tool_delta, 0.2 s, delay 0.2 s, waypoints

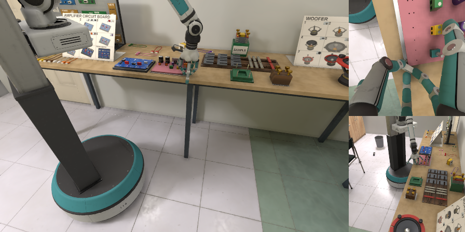R 73 433 936, -9 99 13, 97 5 25, 17, tips 0 -17 147, 98 -32 141, 11 15 147, -8 11 145, -97 -31 141. Base. Camera 1239, 0 63 78, 100 1 0

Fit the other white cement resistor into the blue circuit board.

R504499500500500500485t500504498i500500500m498493497r500500500l500500500 B500500500
